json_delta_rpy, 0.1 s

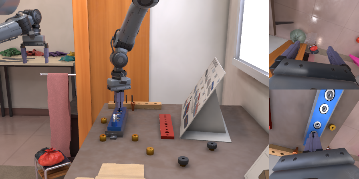R 279 -479 73, 1 0 -100, -40 91 0, 5. L 457 -76 249, 0 0 -100, 0 100 0, 94. Base. Camera -973 -479 466, 97 -5 -25, -5 -100 0

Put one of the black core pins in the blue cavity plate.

{"right": {"grip": 0.21}}
